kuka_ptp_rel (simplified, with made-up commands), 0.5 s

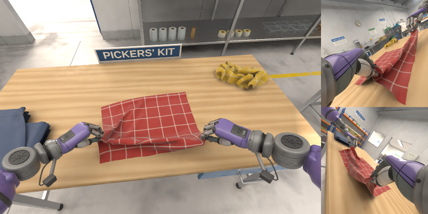R joints -2 69 -22 119 139 -11 -94, 351 -186 901, 32 39 -86, 55 66 50, 0, tips 15 44 124, 22 56 127, 5 44 122, -12 47 122. L joints 6 53 -19 103 -57 24 102, 399 192 866, 31 -46 -83, -64 55 -54, 0, tips 14 -44 125, 22 -53 126, 4 -49 125, -13 -47 122. Torso joints 498. Base. Head -5 52. Camera 123 -6 1384, 61 -5 -79, -9 -100 0

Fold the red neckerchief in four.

R: PTP_REL {A1 -4.55, A2 -3.43, A3 2.69, A4 -1.12, A5 -0.96, A6 -1.45, A7 -3.20}
L: PTP_REL {A1 -3.39, A2 1.35, A3 -0.86, A4 3.08, A5 -3.15, A6 -5.14, A7 -1.95}
